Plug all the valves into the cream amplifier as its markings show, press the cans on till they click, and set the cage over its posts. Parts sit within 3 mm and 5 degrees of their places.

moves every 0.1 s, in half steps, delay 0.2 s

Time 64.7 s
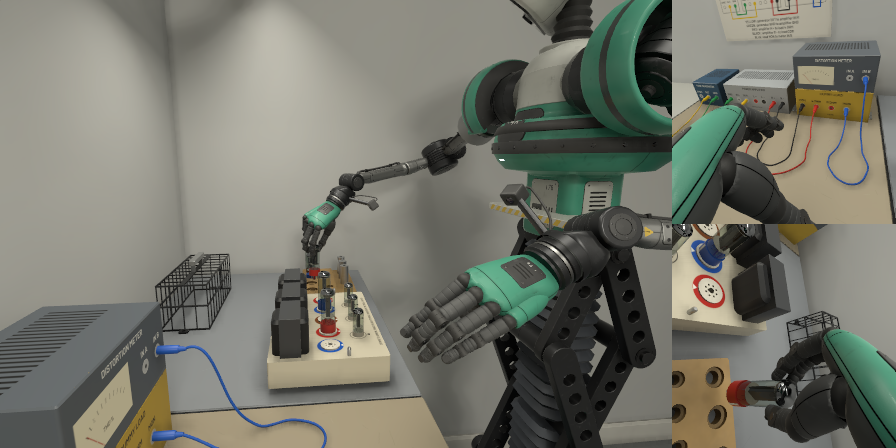C511 R483565499472594521438499422022t515527624i524565626m506563625r490543556l478542551e581506550 L532555355447581526571525566096t515512623i521394624m504394625r487393622l472396602e660523358

R511484431498540499500t502516496
R511486431498538499500
R511488431499538497500
R511490431501538498500
R511492429501538498500
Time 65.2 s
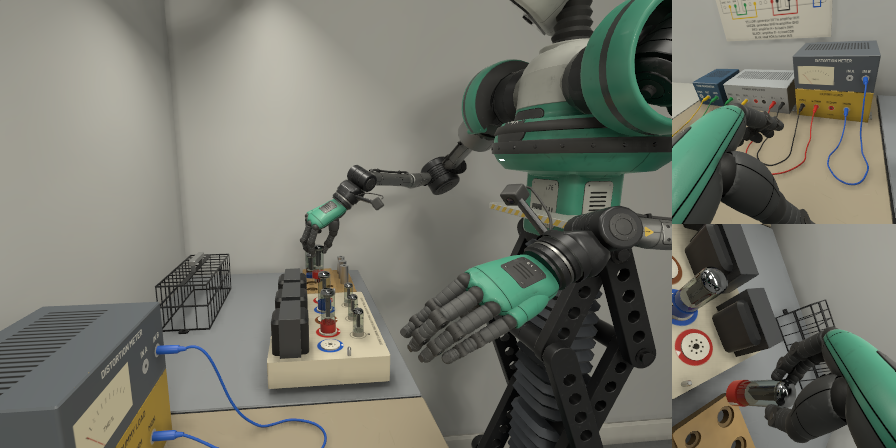C511 R486562484480594527417499445021t515527624i524564625m506562625r490543556l478542551e579519540 L532555355447581526571525566096t515512623i521394624m504394625r487393622l472396602e660523358

R510502437501534498500
R509514452498526499500
R506522470500518500500
R503522488
R501514498
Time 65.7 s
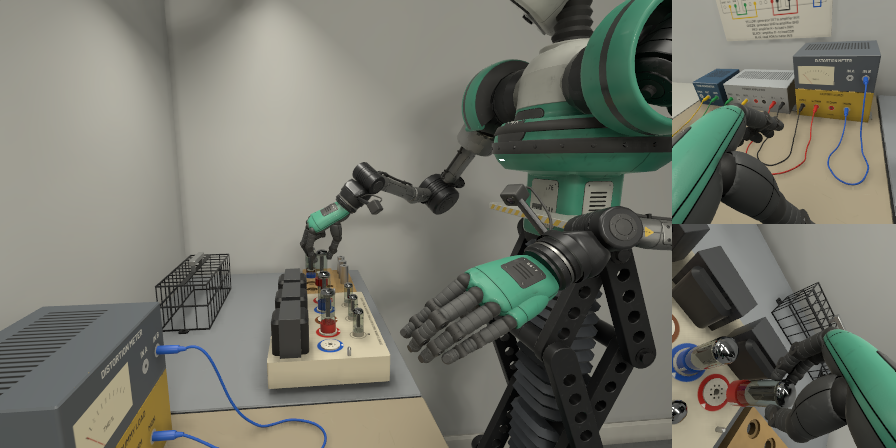C511 R489562467491595531404499474021t515527624i524564625m506562625r490543556l478542551e574531520 L532555354447581526571525566096t515512623i521394624m504394625r487393622l472396602e660523358

hold
hold
hold
R500500500501500498500
R498500499
R498502499503498497500
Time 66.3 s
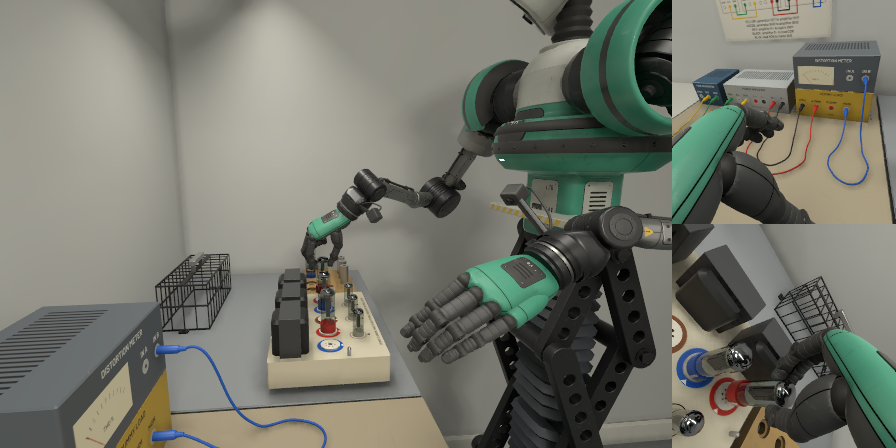C511 R489565467492594532403499476021t515527624i524564625m506562625r490543556l478542551e574532519 L532555355447581526571525566096t515512623i521394624m504394625r487393622l472396602e660523358

R498502499505496498500
R498502499505496498500
R500502500503498497500
R500504500
R500504500
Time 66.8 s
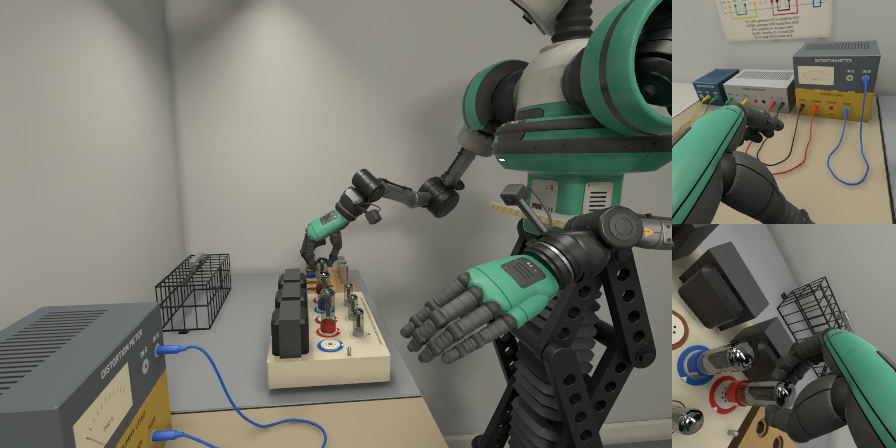C511 R489565467493594535403502474021t515527624i524564625m506562625r490543556l478542551e572531519 L532555355447581526571525566096t515512623i521394624m504394625r487393622l472396602e660523358

R500506500
R500508500
R500508500
R501506498
R503504499
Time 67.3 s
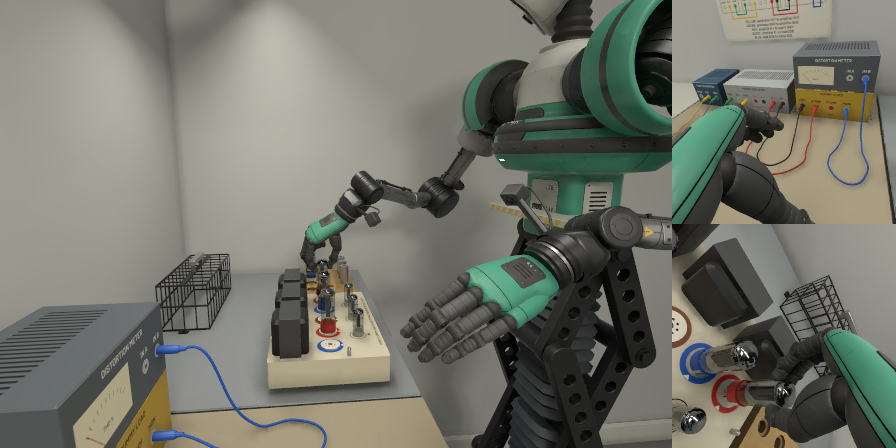C511 R489567467494593535404503474021t515527624i524564625m506562625r490543556l478542551e573532518 L532555355447581526571525566096t515512623i521394624m504394625r487393622l472396602e660523358

hold
hold
hold
R500506500t501508498i499495499m500497499
R500512500t501500500i500499500m500499500
Rt500499500i500501500m500501500
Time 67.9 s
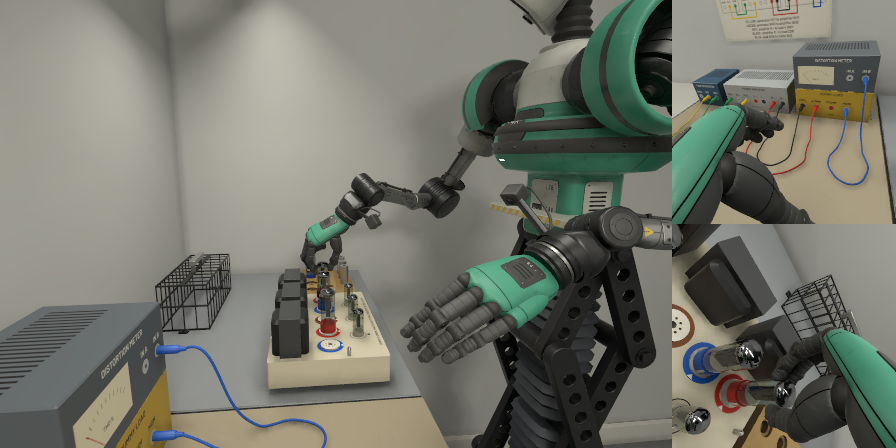C511 R489568467494593535404503474021t515527624i524564625m506562625r490543556l478542551e573532518 L532555355447581526571525566096t515512623i521394624m504394625r487393622l472396602e660523358

Rt500499500i500502500m500502500
Rt500499500i500502500m500503500
Rt500498500i500503500m500503500
Rt500493500i500508500m500509500r500499504l501498502
R500498500i500507500m500509500l501498503
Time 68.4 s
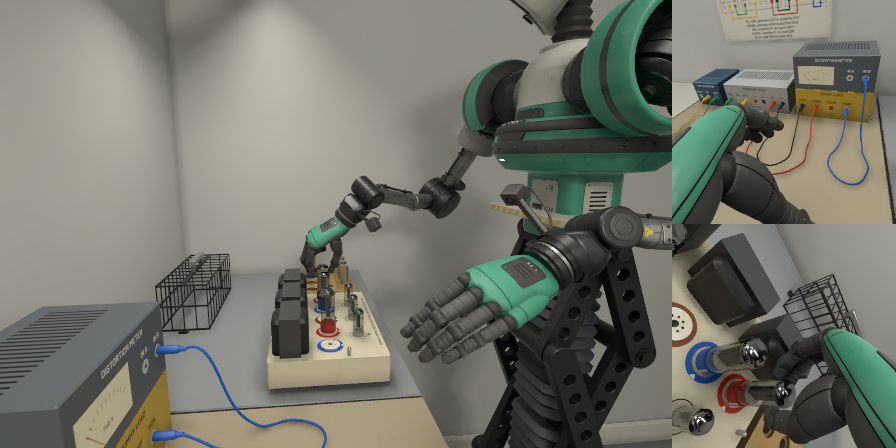C511 R489569467494593535404503474026t515525625i524567626m506565625r490543556l478542551e573532518 L532555355447581526571525566096t515512623i521394624m504394625r487393622l472396602e660523358

R501480503t500497500r500498507l501498506
R503460503
R509450506r500501503l500499503
R514454508r500500502l500500502
R526470515r500500502
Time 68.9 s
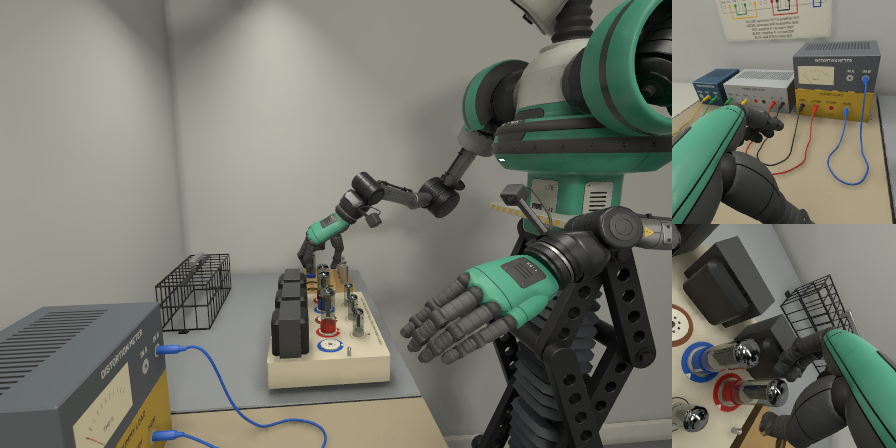C511 R489566467494593535404503474041t515519625i524574626m506574625r490541563l479539557e573532519 L532555355447581526571525566096t515512623i521394624m504394625r487393622l472396602e660523358

R535488521l501500502e520490532
R528502516r500499501
R512510507
R503518499
R499524497
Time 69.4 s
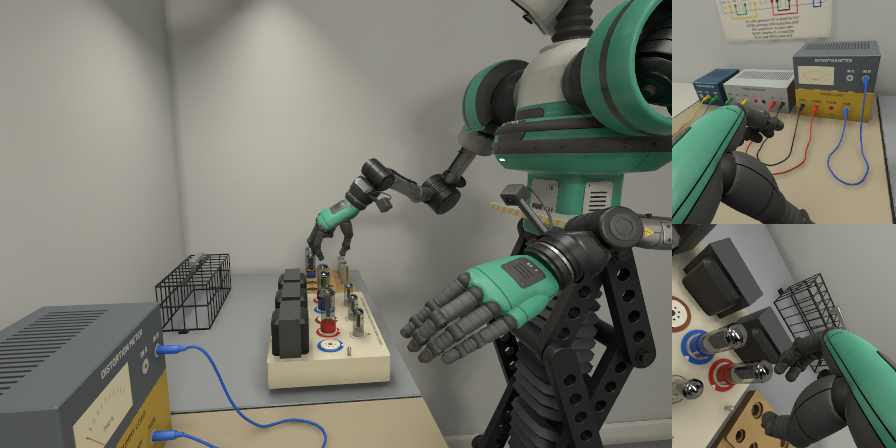C511 R496560470493594535404503474041t515519625i524574626m506575625r490540566l479539560e576530524 L532555355447581526571525566096t515512623i521394624m504394625r487393622l472396602e660523358

R499526497
R502530501
R504530502i502505501
R503528503i502507502
Ri503507502
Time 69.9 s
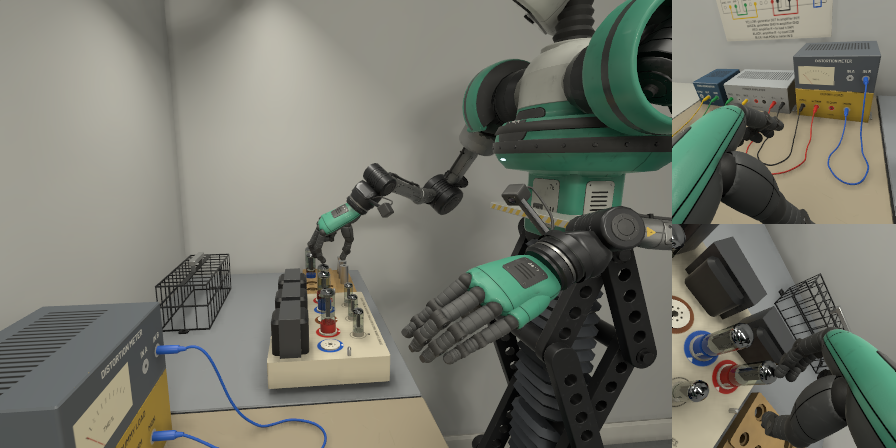C511 R495562469491594534403501474038t515519625i522570624m506575625r490540566l479539560e577530524 L532555354447581526571525566096t515512623i521394624m504394625r487393622l472396602e660523358

Ri503508502
Ri504508502
R506520502t500495500i504515502m500505500
R504510502t500493500i505519502m500507500
R500492511502496494500i505520502
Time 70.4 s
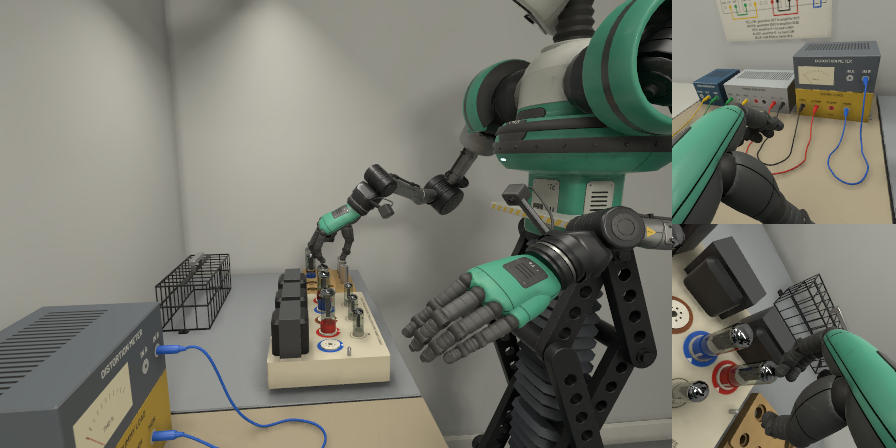C511 R495562470491594534403500474041t515518625i522572624m506576625r490540566l479539560e577530524 L532555355447581526571525566096t515512623i521394624m504394625r487393622l472396602e660523358

R492472525503490497500i505519501
R484460550504480500500i501503499
R481470574504472502500i497492499
R479486595505466504500i497490500
R477494601504464506500
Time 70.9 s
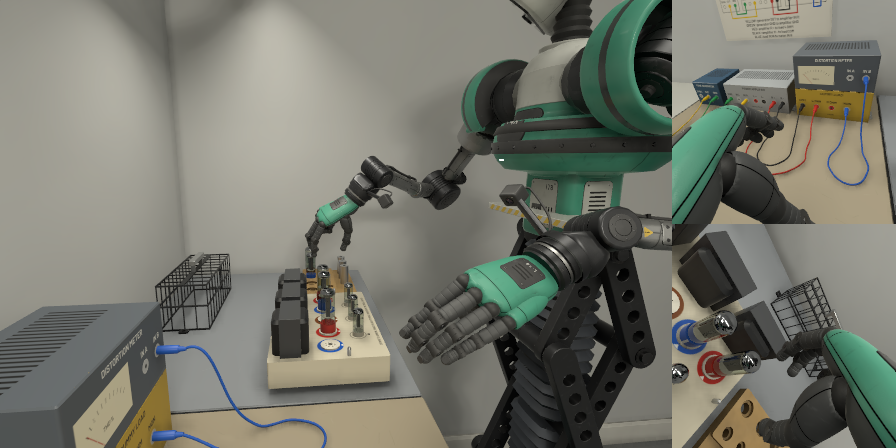C511 R493556479488593535407502462058t515512625i526588625m506582625r490540566l479539560e578524533 L532555354447581527571525566096t515512623i521394624m504394625r487393622l472396602e660523358

R475498600504464506500i499497500
R474502597502464505500
R474504597502464505500
R474506597502464505500
R474510597503464508500
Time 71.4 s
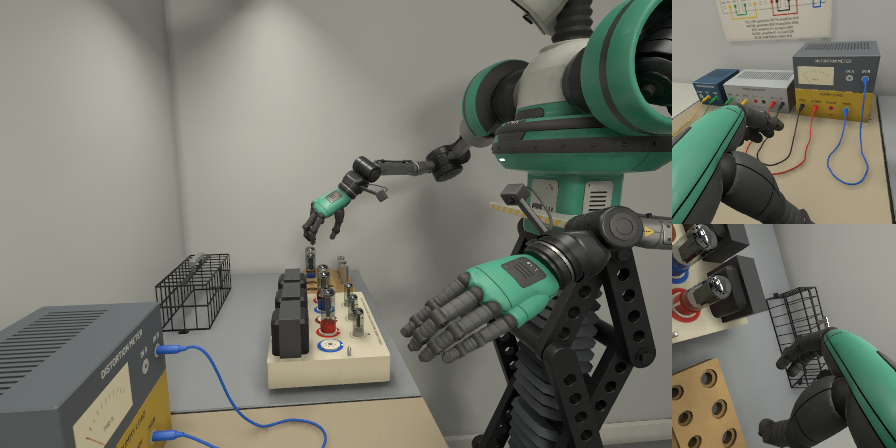C511 R487556503473591532424501435055t515512625i524581625m506582625r490540566l479539560e586503553 L532555355447581526571525566096t515512623i521394624m504394625r487393622l472396602e660523358

R474512597503466508500
R475518598504466506500
R475520593504468506500
R477528583504470506500
R480544572502468505500
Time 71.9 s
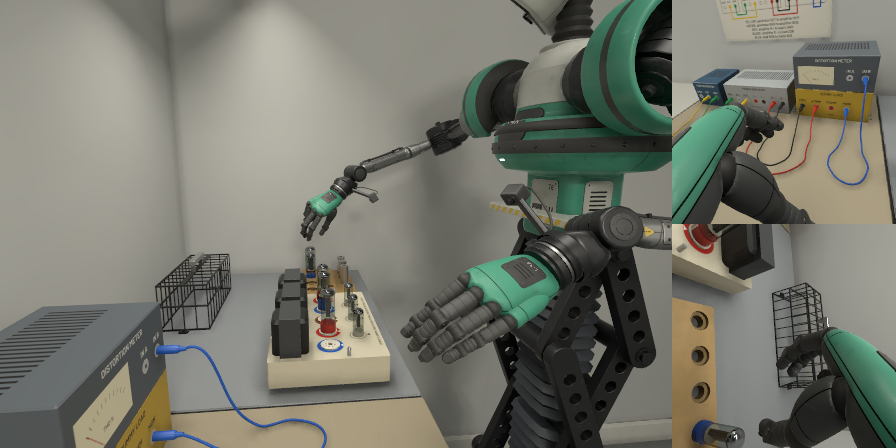C511 R480559528460588525447500415055t515512625i524581625m506582625r490540566l479539560e586487558 L532555355447581526571525566096t515512623i521394624m504394625r487393622l472396602e660523358

R486552557503470503500
R492544529503480503500
R498530510
R500514500502498501500
hold
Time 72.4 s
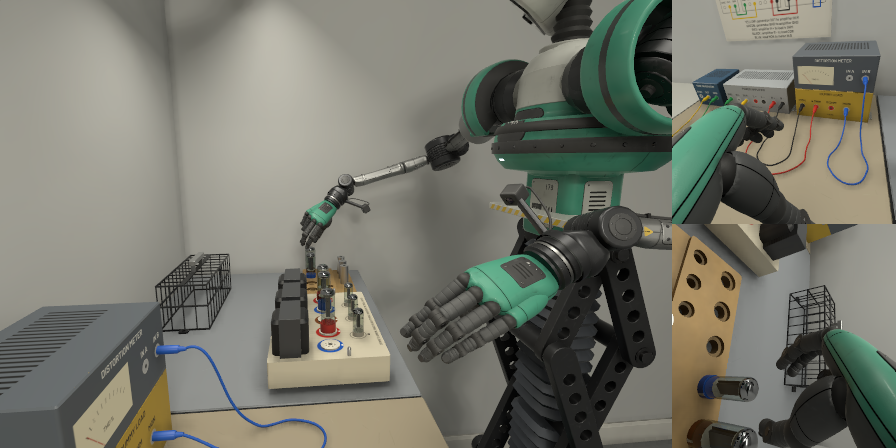C511 R477569539453587518464500407055t515512625i524581625m506582625r490540566l479539560e584500553 L532555355447581526571525566096t515512623i521394624m504394625r487393622l472396602e660523358

hold
hold
hold
hold
R501514498t500503500i500496500m500496500
R501530498t500504500i500495500m500495500
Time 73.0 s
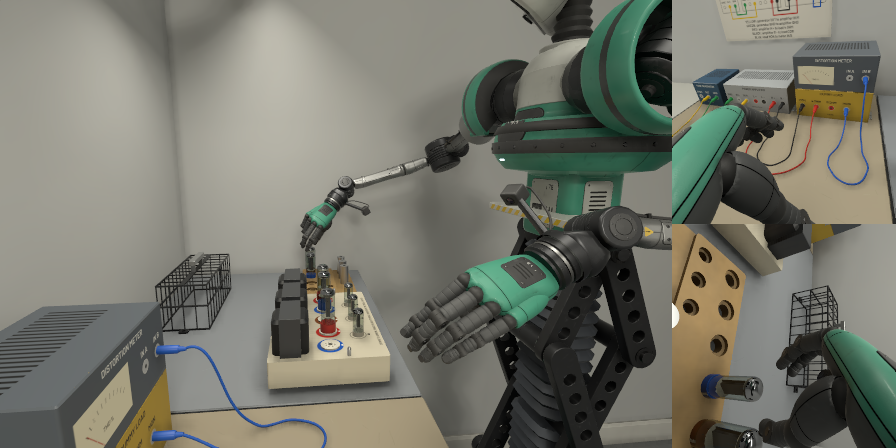C511 R477570539453586518464500407055t515512625i524581625m506582625r490540566l479539560e584501553 L532555355447581526571525566096t515512623i521394624m504394625r487393622l472396602e660523358

R501542498t500504500i500495500m500495500
R500542500t500504500i500495500m500495500
R500538500t500504500i500495500m500495500
R500528500t500504500i500495500m500495500
R500514500t500504500i500495500m500495500
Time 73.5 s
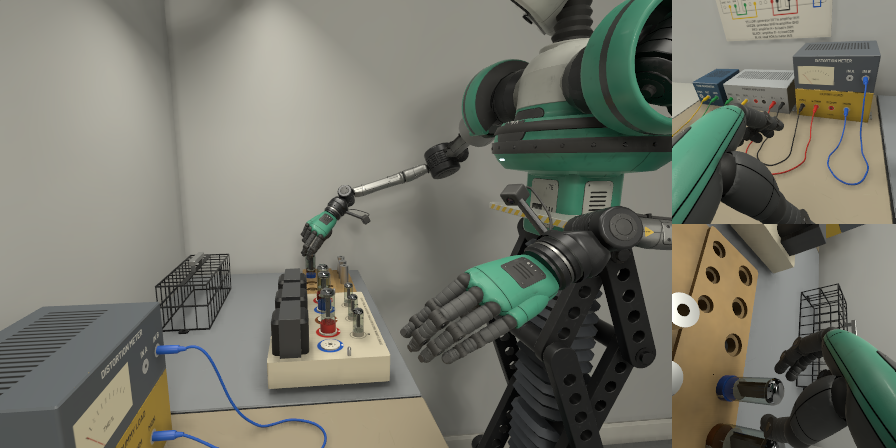C511 R477578539453586518465500406043t515517625i524574625m506575625r490540566l479539560e583506550 L532555355447581526571525566096t515512623i521394624m504394625r487393622l472396602e660523358

Rt500505500i500495500m500495500
Rt500505500i500495500m500495500
Rt500505500i500495500m500495500
Rt500505500i500494500m500495500
Rt500506500i500499500m500495500
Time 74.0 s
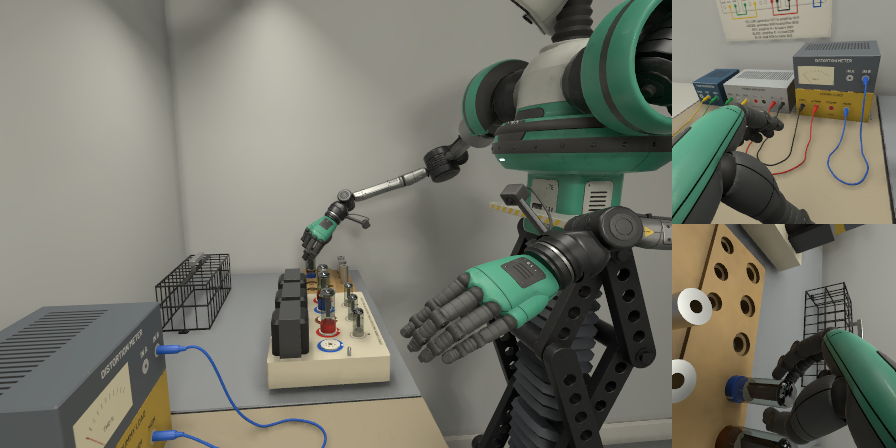C511 R477581539453586518464500407028t515524625i524566626m506566625r490540566l479539560e583508549 L532555355447581526571525566096t515512623i521394624m504394625r487393622l472396602e660523358

Rt500502500i500498500m500499500
Rt500508498i499495499m500498499r500500499l500500499
Rt501514496i499492497m500495497r500500497l500500497
R500498500t501513497i499493498l501500497
R500490500t501512497r500500497l501501497
R501478498i499493498r500500497l501501497
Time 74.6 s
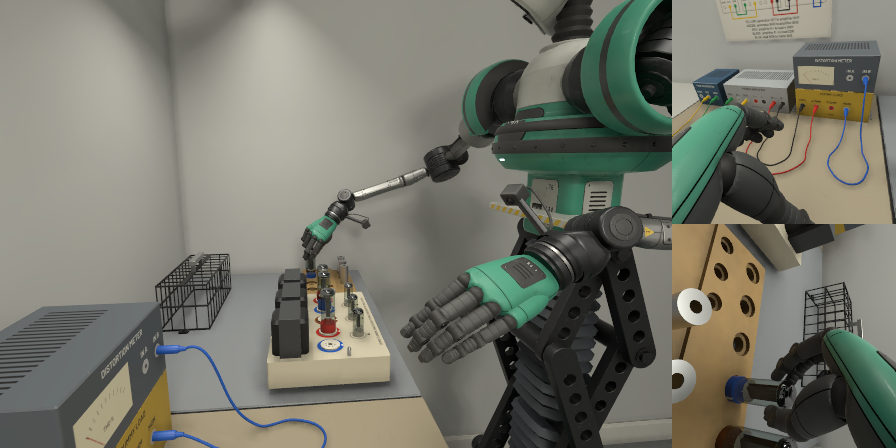C511 R477581539453586518464500407022t515526625i524564626m506564625r490540564l479539558e583508549 L532555355447581526571525566096t515512623i521394624m504394625r487393622l472396602e660523358

R500458494t501512497
R502440484500504500500m499495498r500500497l500500498
R505428457498508499500t501513496l500500498
R511428425498512499500t501515496i499492498m500494498r500501497l500500498
R515434400498514499500t502516496i499491498m500493498l500501498
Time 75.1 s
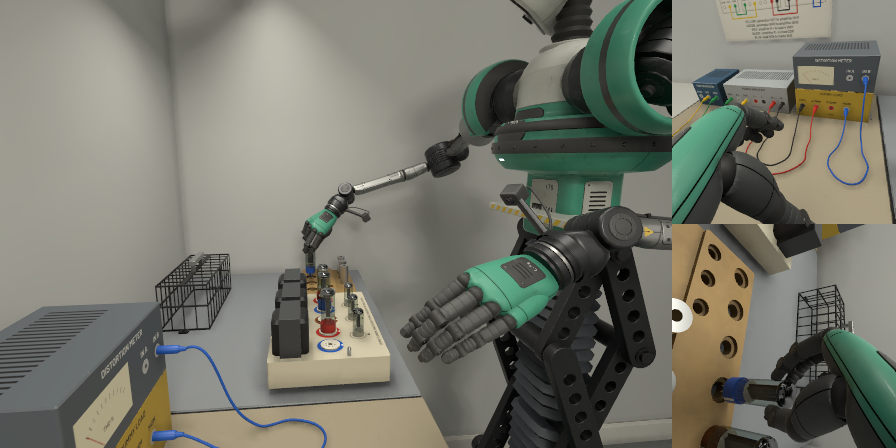C511 R477571537453586519463500407022t515527625i524564626m506563625r490540559l479540554e585500554 L532555355447581526571525566096t515512623i521394624m504394625r487393622l472396602e660523358

R516442392496516498500
R515450388496516498500i498491497r500501499l500501499
R516454386497516497500l500501499
R516458386497516497500
R517460388496516498500r499501499
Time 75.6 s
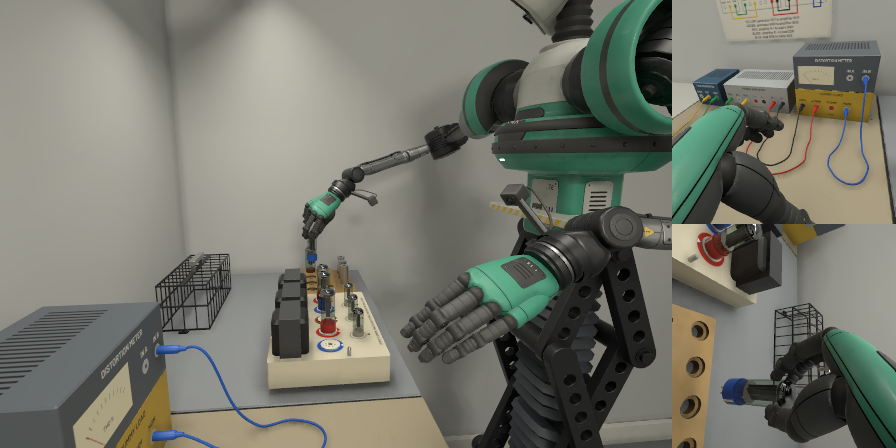C511 R481557512457587524451500413022t515527624i524564626m506563625r490541557l478541551e584493556 L532555355447581526571525566096t515512623i521394624m504394625r487393622l472396602e660523358

R517462388498516499500
R515464388498516499500
R514466385498516499500
R517468384498516499500
R517470384499516497500
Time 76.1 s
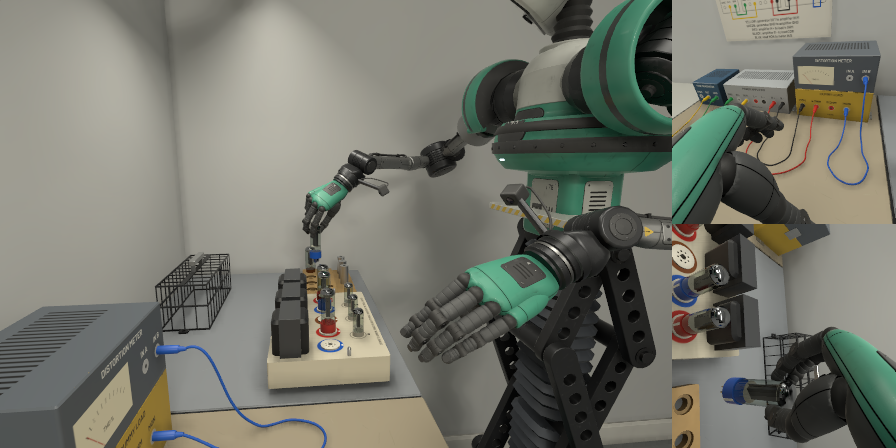C511 R485548484462588528439499421022t515527624i524564626m506563625r489542556l478541551e577510545 L532555355447581526571525566096t515512623i521394624m504394625r487393622l472396602e660523358

R517472384499516497500
R518476382501514498500
R519480383501514498500
R518482382498516499500
R518486382498516499500
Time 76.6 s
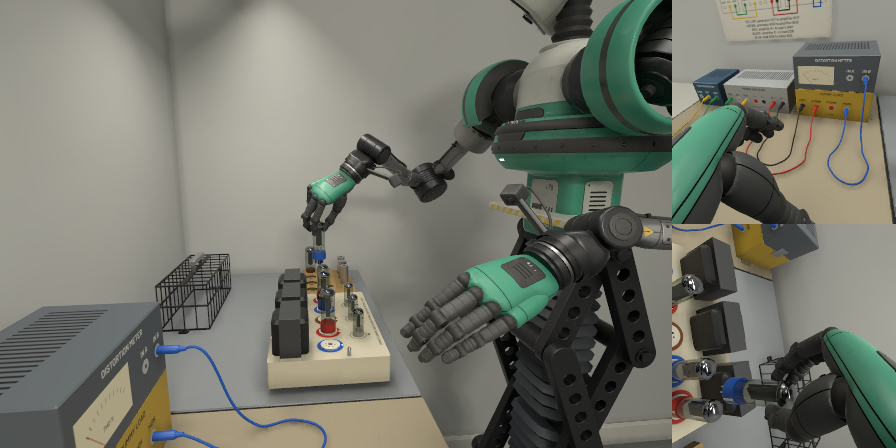C511 R489541454467589533429499430022t515527624i524564626m506563625r489542556l478541551e563524521 L532555355447581526571525566096t515512623i521394624m504394625r487393622l472396602e660523358

R518494380498516499500
R519500383499514497500
R519514385499514497500
R516530392498514499500
R513564421498514499500
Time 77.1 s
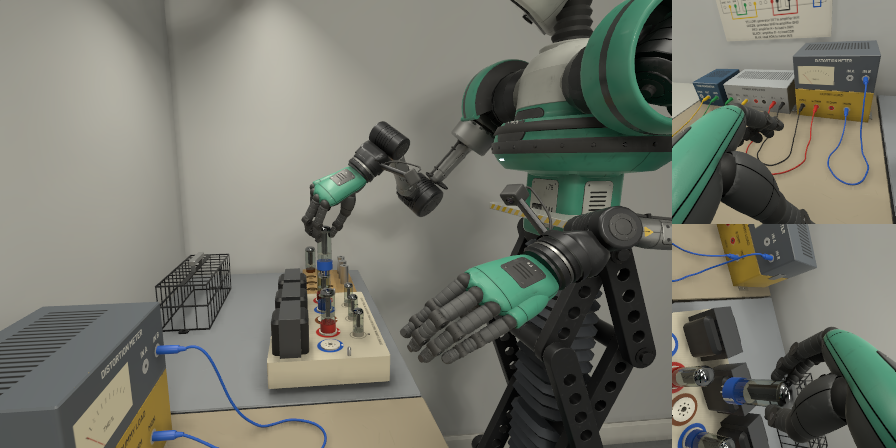C511 R493539425473590536420500441022t515527624i524564626m506563625r489542556l478541551e554528492 L532555355447581526571525566096t515512623i521394624m504394625r487393622l472396602e660523358

R507592455498512499500
R504602484500508500500e522516494
R501590498500506500500e517514505
R498560504
R499532502
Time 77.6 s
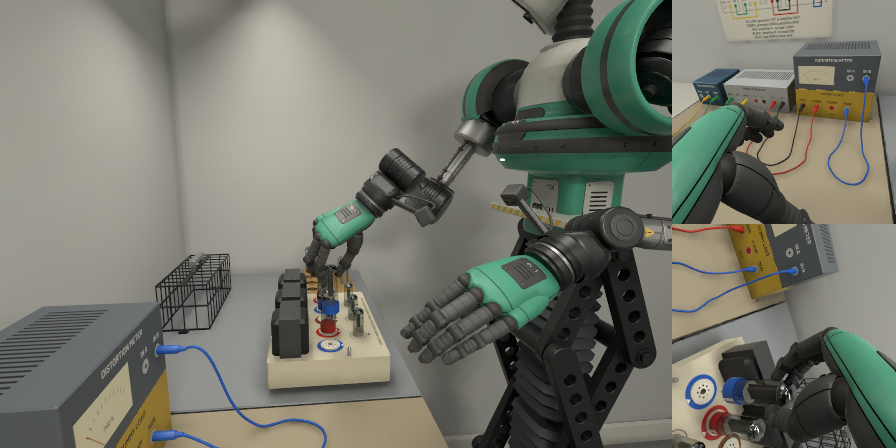C511 R495558410478590538414500450022t515527624i524564626m506563625r489542556l478541551e558530482 L532555354447581526571525566096t515512623i521394624m504394625r487393622l472396602e660523358

R500510500
hold
hold
hold
R499502502500502500500
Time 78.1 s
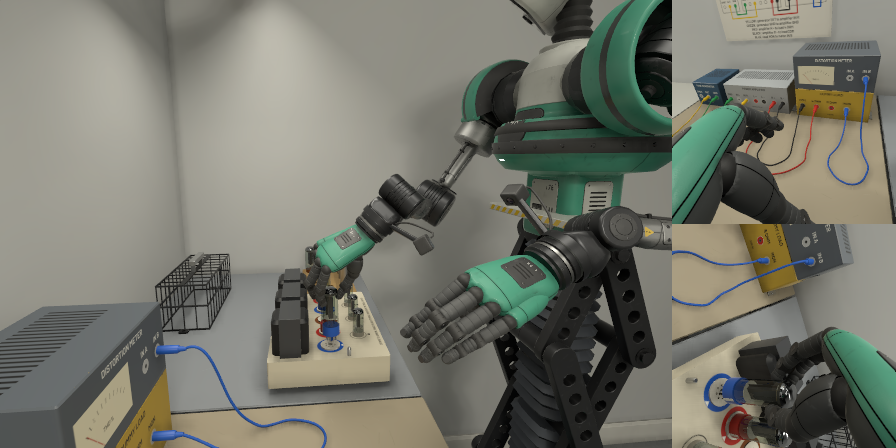C511 R495564411478590538413500450022t515527624i524564626m506563625r489542556l478541551e559531482 L532555355447581526571525566096t515512623i521394624m504394625r487393622l472396602e660523358

R499502502502504501500t503516496r500501500
R498504499504506502500
R499506497506506502500
R499506497506506502500
R500504500504506502500
R500504500
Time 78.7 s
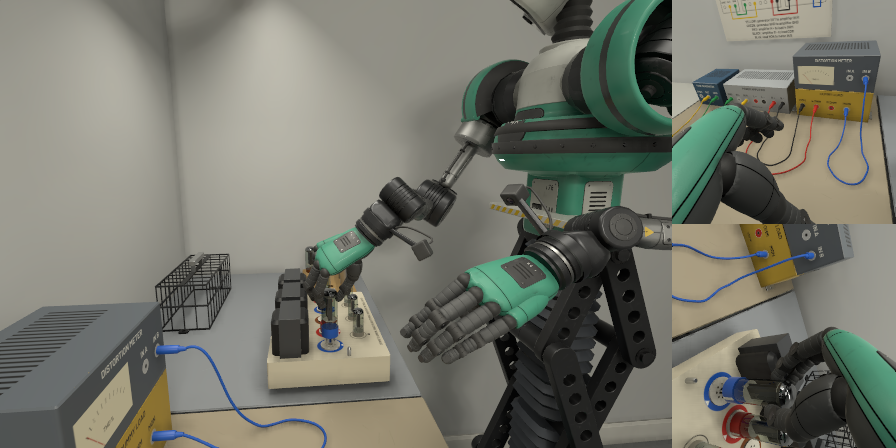C511 R495565411479588542411500454022t516527624i524564626m506563625r490543556l478541551e559531481 L532555355447581526571525566096t515512623i521394624m504394625r487393622l472396602e660523358

R500506500
R500508500
R500506500
R500506500
R500506500
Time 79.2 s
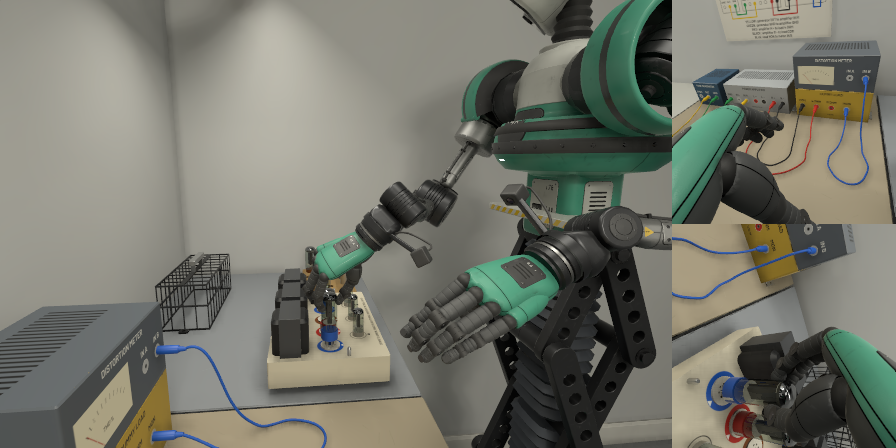C511 R495567411479588543410500456022t516527624i524564626m506563625r490543556l478541551e559531479 L532555355447581526571525566096t515512623i521394624m504394625r487393622l472396602e660523358

R500506500
hold
hold
hold
R502504501t501508498i499495499m500497499
R502510501t499500500i500499500m500499500
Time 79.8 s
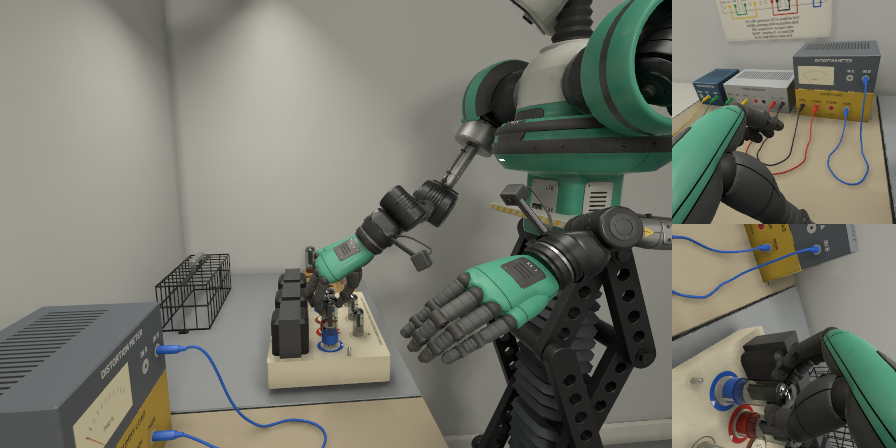C511 R495568411479588543410500456022t516527624i524564626m506563625r490543556l478541551e560531479 L532555355447581526571525566096t515512623i521394624m504394625r487393622l472396602e660523358

R502510501t500499500i500501500m500501500
Rt500499500i500502500m500502500
Rt500499500i500503500m500503500
Rt500498500i500503500m500503500
Rt500493500i500508500m500509500r500498503l500499503
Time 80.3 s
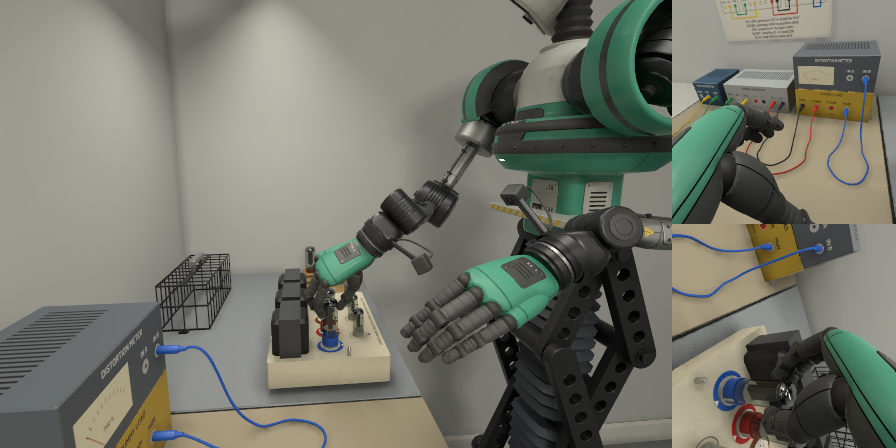C511 R495570411479588543410500456026t515524625i524566626m506565625r490543556l478541551e560532479 L532555355447581526571525566096t515512623i521394624m504394625r487393622l472396602e660523358

R500496500t500495500r500497504
R499480502r500498506l501498506
R503460503r500500504
R506450507r500500502l500500503
R513454512r500500502l500500502
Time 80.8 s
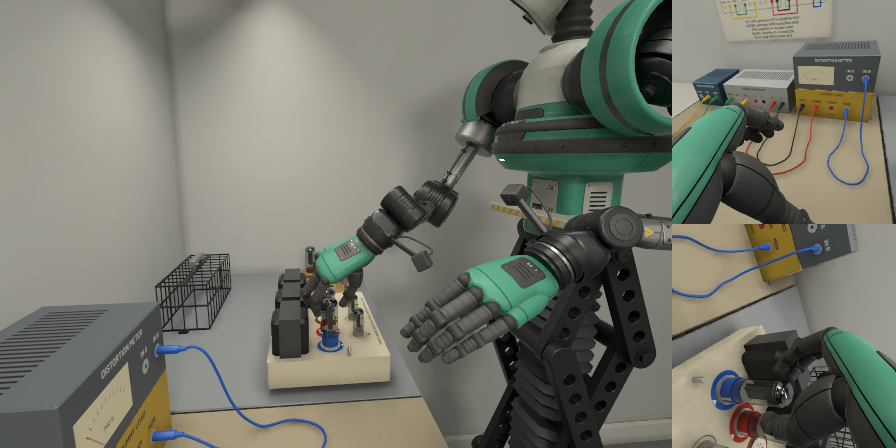C511 R495566411479588543410500456040t515519625i524575626m506574626r490540562l478539557e560531480 L532555355447581526571525566096t515512623i521394624m504394625r487393622l472396602e660523358

R522470520r500500502
R531488525503500499500r500500502
R522504520r500500502l501500501
R510512508
R502518501500500500500
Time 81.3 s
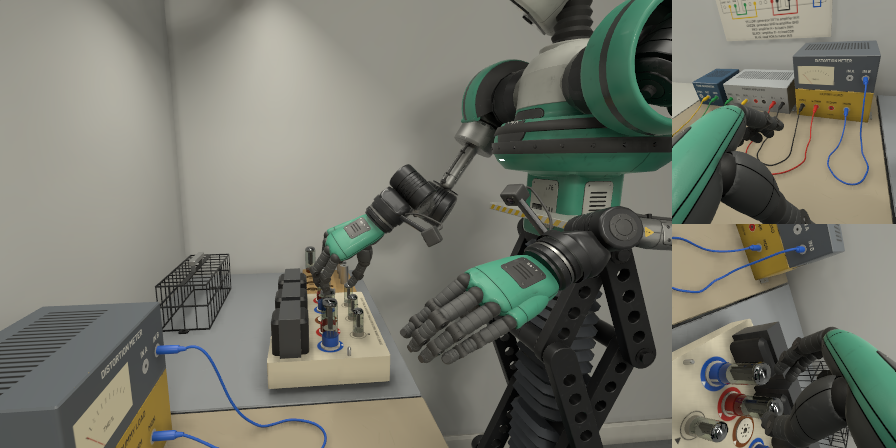C511 R501560415479588543410501456041t515519625i524575626m506574626r490540565l478539559e561533484 L532555355447581526571525566096t515512623i521394624m504394625r487393622l472396602e660523358

R501522498
R503526499
R502532501i501502500
R501532503
Ri503504501
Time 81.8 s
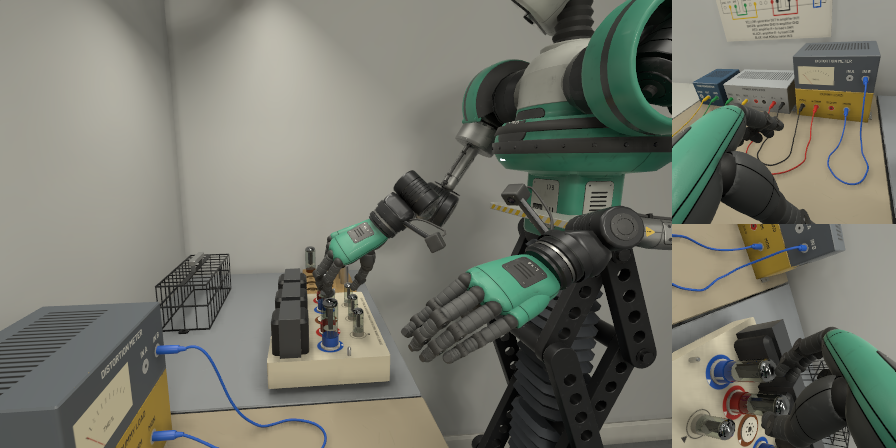C511 R501562415477588542410498456039t515519625i522572625m506574626r490540566l479539559e562533484 L532555355447581526571525566096t515512623i521394624m504394625r487393622l472396602e660523358

Ri503504502
hold
Ri504505502
R502522505t500495500i505512502m500506500e497498503
R502510505t500490500i506519501m500510500
R499488513i507520501m500509500
R491462527502498494500i508520500
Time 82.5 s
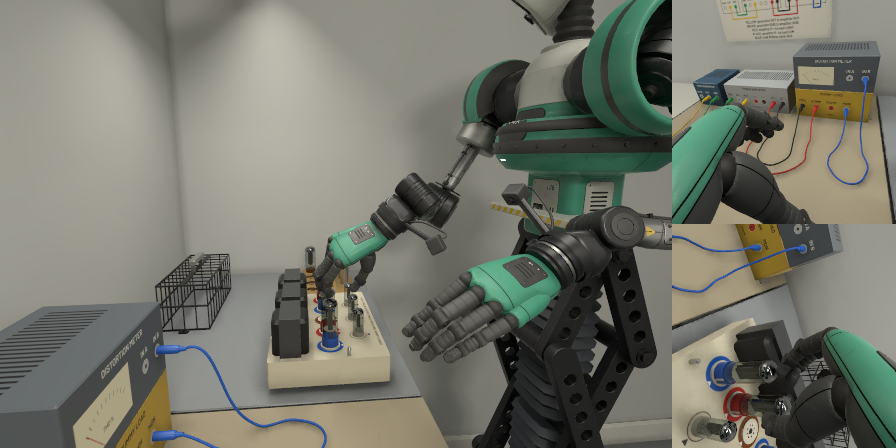C511 R501562415477588542410497456042t515518625i521573625m506576626r490540566l479539559e562533484 L532555355447581526571525566096t515512623i521394624m504394625r487393622l472396602e660523358

R485444552501496498500i501503500
R483452584503494499500i497494500
R481470607503492499500i496492500
R479482615500492500500e509486605
R478488614500492500500i499498500
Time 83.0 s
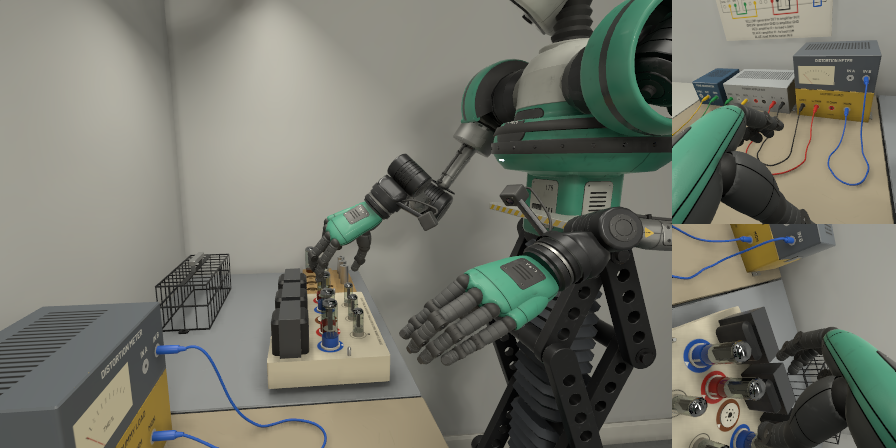C511 R498553427478588543412501453063t515509625i526588626m506585626r490540566l479539559e561532498 L532555354447581527571525566096t515512623i521394624m504394625r487393622l472396602e660523358

R476492613502492501500i499499500
R476496611502492501500
R478500612500494500500
R478500612500494500500
R478502614500492500500
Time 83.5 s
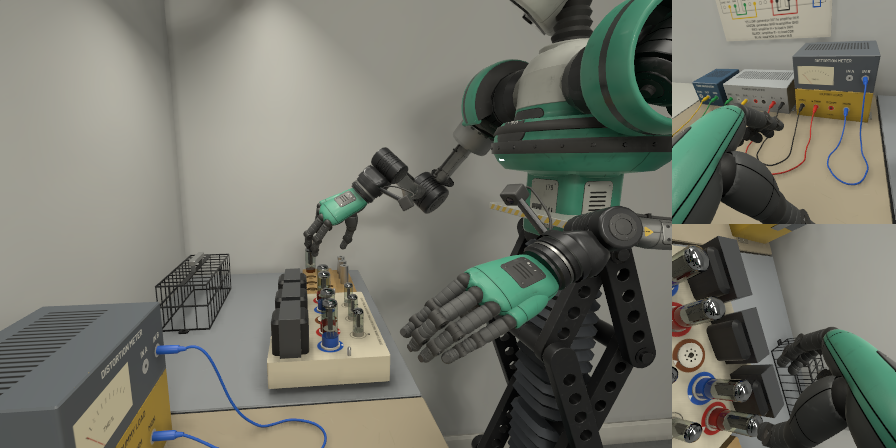C511 R493551456474587541416500446061t515509625i524585626m506585626r490540566l479539559e567525524 L532555355447581526571525566096t515512623i521394624m504394625r487393622l472396602e660523358

R478504614502492501500
R478506614502494501500e538428587
R478506614500494500500e538422578
R478506614500492500500
R478508612500492500500
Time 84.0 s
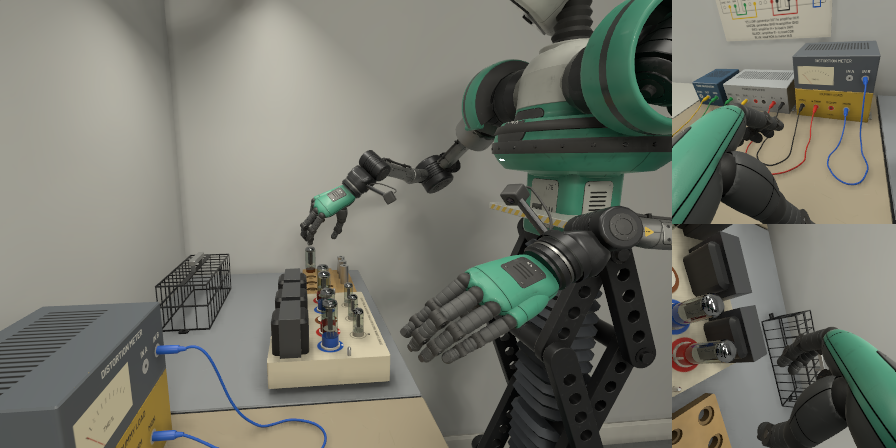C511 R488552485471587540419501441061t515509625i524585626m506585626r490540566l479539559e577509546 L532555355447581526571525566096t515512623i521394624m504394625r487393622l472396602e660523358

R478510612499492502500
R478512612499494502500
R478516612502492501500
R478518612502492501500
R478520612500492500500
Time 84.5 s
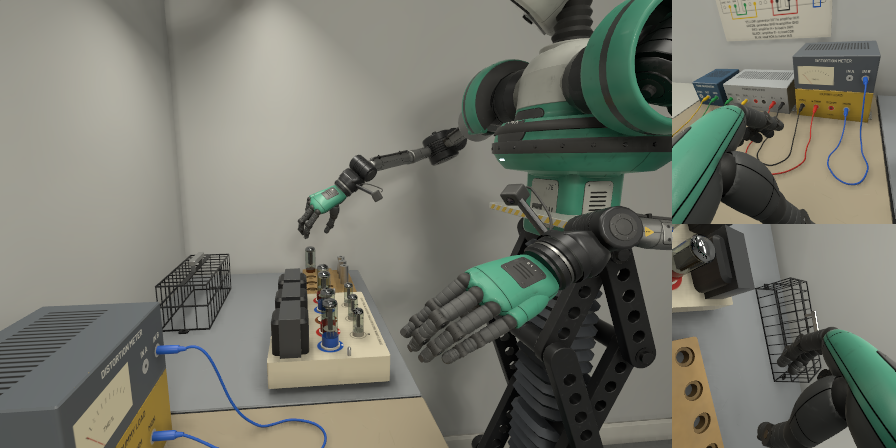C511 R482554513468587538424500436061t515509625i524585626m506585626r490540566l479539559e584490557 L532555355447581526571525566096t515512623i521394624m504394625r487393622l472396602e660523358

R478520612500494500500
R478524612501494503500
R479532606501494503500
R481546596502494501500
R487546568500494500500
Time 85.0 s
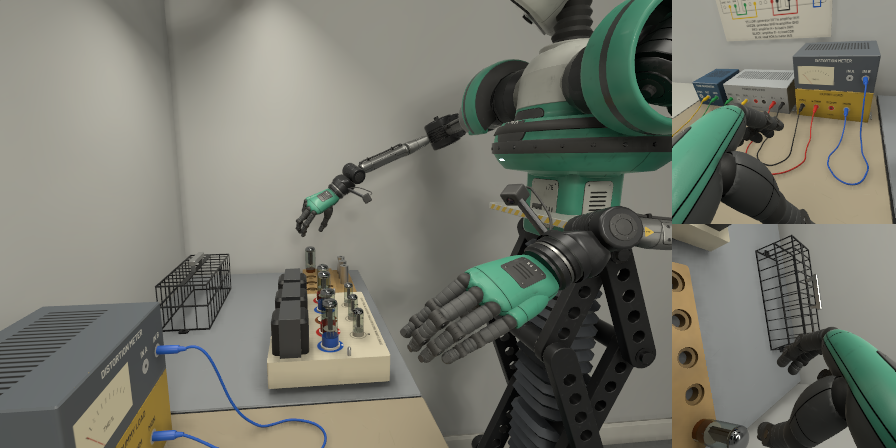C511 R477559541465587536428500431061t515509625i524585626m506585626r490540566l479539559e585483559 L532555355447581526571525566096t515512623i521394624m504394625r487393622l472396602e660523358

R494540536
R497524512
hold
hold
hold
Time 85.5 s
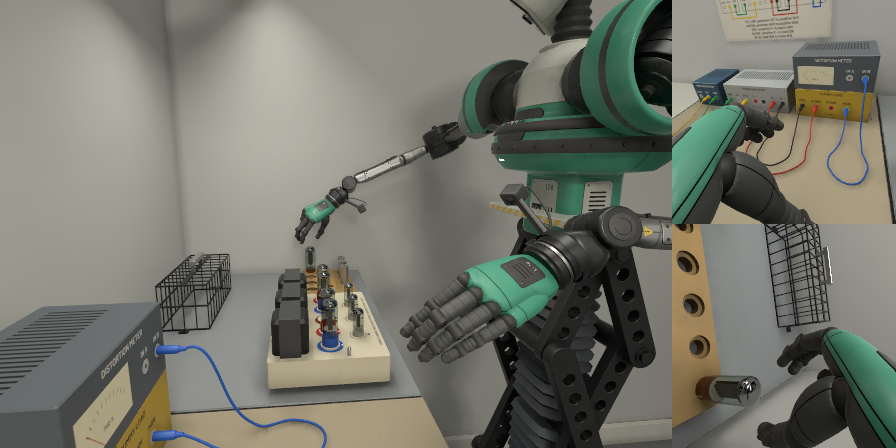C511 R475568553464587534430500428061t515509625i524585626m506585626r490540566l479539559e583491557 L532555355447581526571525566096t515512623i521394624m504394625r487393622l472396602e660523358

hold
R502516501t500502500i500498500m500497500
R502534501t500504500i500496500m500495500
R502548501i500496500m500495500
R502548501t500504500i500495500m500495500
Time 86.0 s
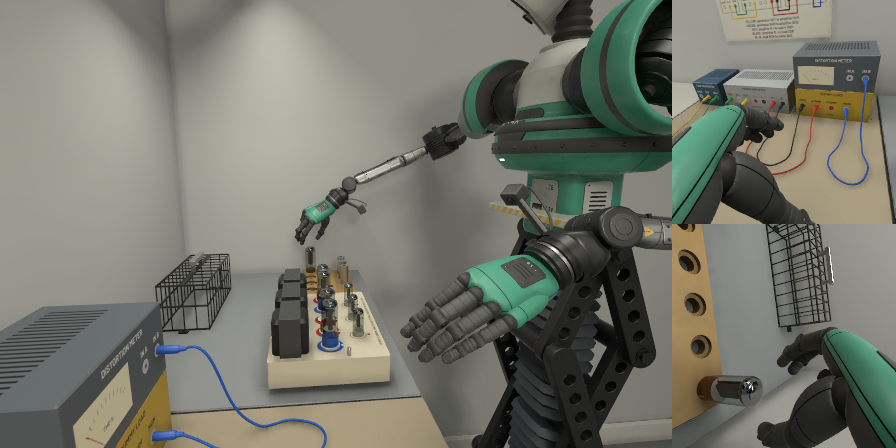C511 R475570553464587534431500428059t515510625i524584626m506583626r490540566l479539559e583493556 L532555355447581526571525566096t515512623i521394624m504394625r487393622l472396602e660523358

R502540501t500504500i500495500m500495500
R500530500t500504500i500495500m500495500
R500516500t500504500i500495500m500494500
Rt500504500i500495500m500494500
Rt500505500i500494500m500494500
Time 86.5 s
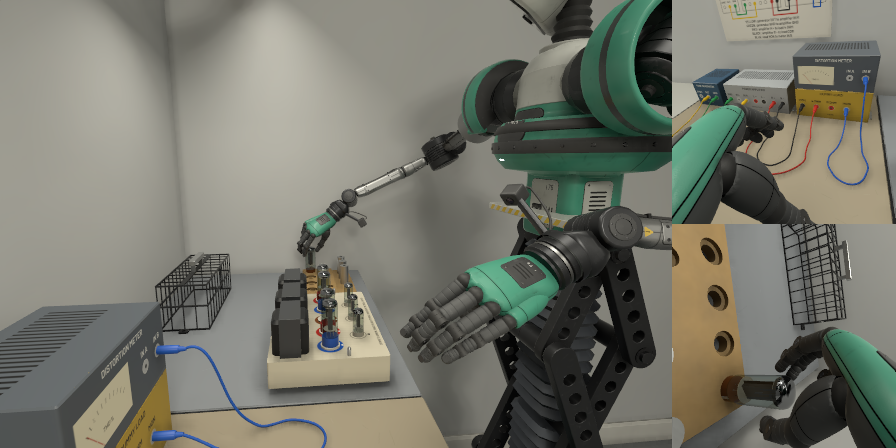C511 R475580554464587534431500428045t515516625i523576626m506575626r490540566l479539559e582500553 L532555355447581526571525566096t515512623i521394624m504394625r487393622l472396602e660523358

Rt500505500i500494500m500494500
Rt500505500i500494500m500494500
Rt500505500i500494500m500494500
Rt500502499i500498499m500499499
Rt500508498i500497499m500497498r500500499l500500499
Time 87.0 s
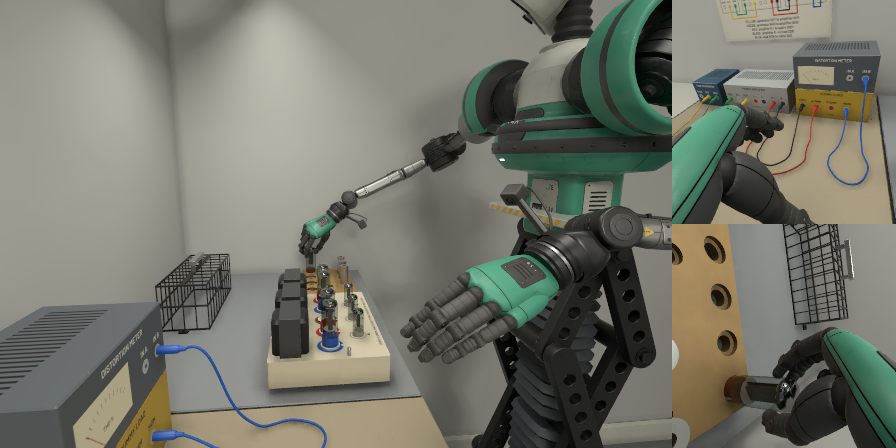C511 R475580554464587534431500428031t515521625i524568626m506566626r490540566l479539559e582500553 L532555355447581526571525566096t515512623i521394624m504394625r487393622l472396602e660523358

Rt501515496i499494498m500495497r500500497l500500497
R500498500t501518496i499492498m500493497
R500490500t501516497r500500497l501501497
R500478500i499491498m500492498r500500497
R500458496l501501498
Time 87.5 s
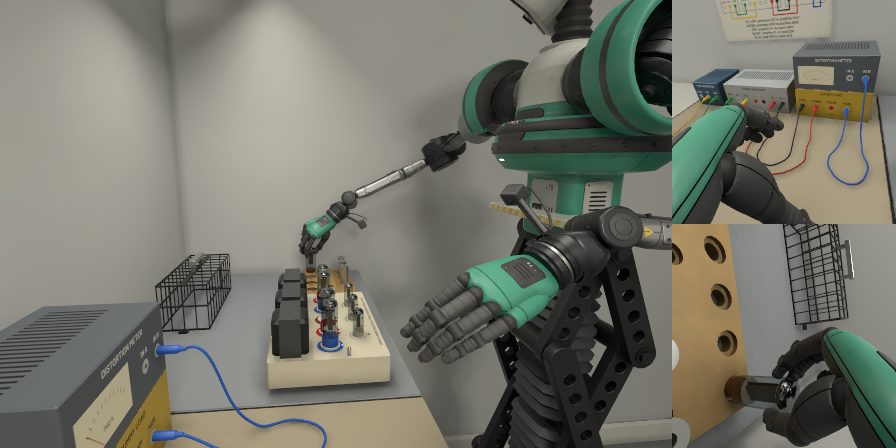C511 R475580554464587534431500428028t515523624i524568625m506565625r490540563l479539557e582500553 L532555355447581526571525566096t515512623i521394624m504394625r487393622l472396602e660523358

R502438486500502500500t501516496r500500497l500500498
R505426455500504500500
R511426425499506497500r500501497l500500498
R515432405497508497500
R516438396496510498500
